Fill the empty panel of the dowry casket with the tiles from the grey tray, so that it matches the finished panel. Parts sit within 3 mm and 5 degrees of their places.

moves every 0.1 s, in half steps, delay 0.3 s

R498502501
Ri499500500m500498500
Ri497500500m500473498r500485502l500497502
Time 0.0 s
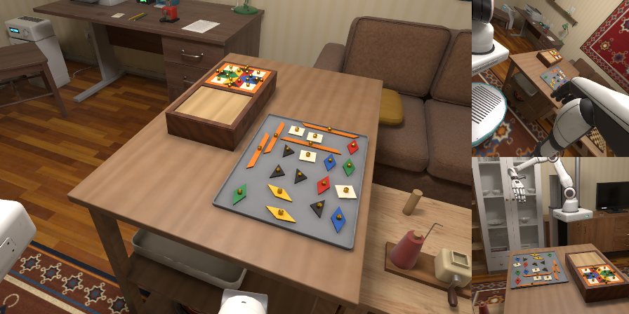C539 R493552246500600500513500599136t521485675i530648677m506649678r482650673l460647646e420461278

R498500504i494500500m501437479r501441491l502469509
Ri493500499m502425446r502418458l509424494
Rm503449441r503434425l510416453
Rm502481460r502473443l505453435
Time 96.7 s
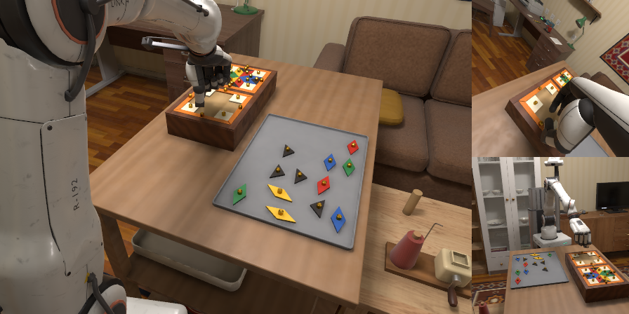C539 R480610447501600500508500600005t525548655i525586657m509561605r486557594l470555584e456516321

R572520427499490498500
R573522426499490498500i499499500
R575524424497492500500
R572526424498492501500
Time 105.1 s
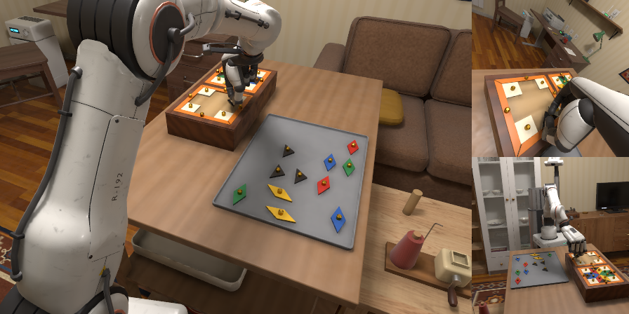C539 R500615461500600500478500598000t524552655i526579657m509562600r486558589l470556581e470527339

R499514498500500500500
R502510499
R503506497
R505504496
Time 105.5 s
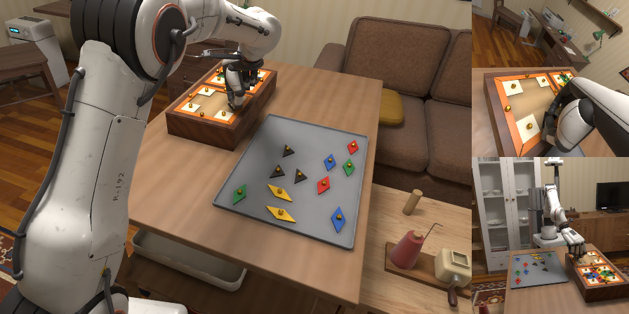C539 R500619461499600500479500598000t524552655i526579657m509562600r486558589l470556581e471528339

hold
R502502496t500501500i500499500
Rt499500500i500499500
Rt500499500i500501500
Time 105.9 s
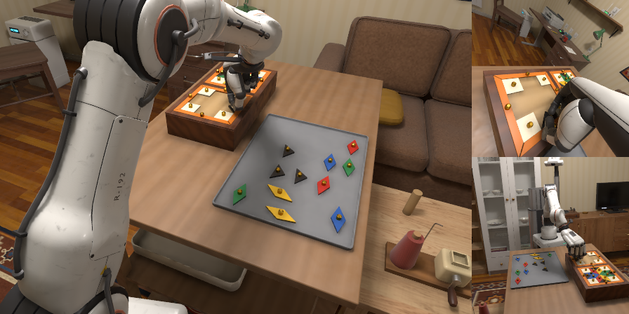C539 R500620461499600500479500598000t524552655i526579657m509562600r486558589l470556581e471528340

Rt500498500i500502500
Rt500497500i499503500
Rt500496500i499505500m500500501r500500501
Ri499505500m500500503r500500502l500499502
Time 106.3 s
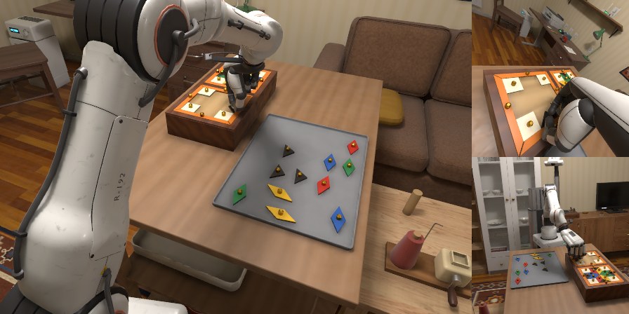C539 R501620461499600500479500598000t524552655i526579658m509562600r486558589l470556581e471528340

Rt501499499i500503499r500500503
Rt501500500m500500503r500500503l500500503
hold
Rm500500502
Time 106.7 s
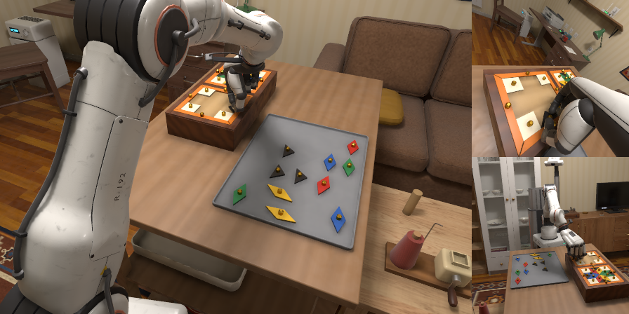C539 R501620460499600500479500598004t524548655i525584657m509562602r486558590l470556581e471528340

Rr500499501
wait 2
R500488500
R505472496
R518462485500502500500
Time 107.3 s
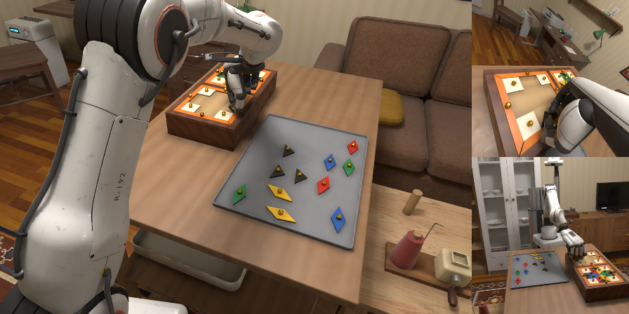C539 R501620461499600500479500598005t525547655i525585657m509562605r486557594l470556584e471528340

R537466469
R560490453500504500500
R575518440500506500500
R579538436500506500500
